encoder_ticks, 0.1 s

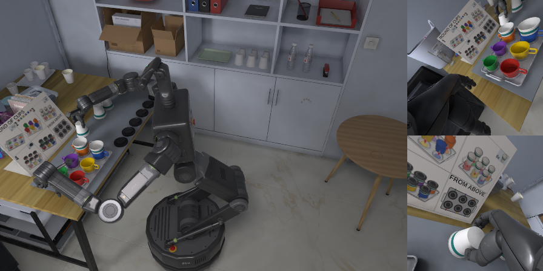R joints 80 47 -81 86 43 -82 83, 606 -328 842, 0 0 -100, 76 -65 0, 45, tips 15 17 124, 23 76 125, 6 76 125, -10 40 61, -21 41 55. L joints 67 44 -41 87 78 -81 -18, 568 244 935, -1 1 -100, -67 74 2, 93, tips 15 7 124, 23 -100 125, 6 -101 125, -10 -40 66, -21 -39 60. Torso joints 238. Base. Camera -85 1235 2094, -3 -75 -66, -100 5 -1
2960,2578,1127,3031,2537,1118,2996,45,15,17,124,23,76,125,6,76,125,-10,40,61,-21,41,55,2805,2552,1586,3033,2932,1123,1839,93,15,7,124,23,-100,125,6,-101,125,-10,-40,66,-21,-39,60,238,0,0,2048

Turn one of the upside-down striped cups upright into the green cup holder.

2993,2583,1148,3047,2560,1076,2972,30,15,22,124,23,72,125,6,73,125,-10,40,59,-21,40,54,2843,2517,1545,3048,2862,1078,1973,93,15,7,124,23,-101,125,6,-101,125,-10,-40,66,-21,-39,60,238,0,0,2048
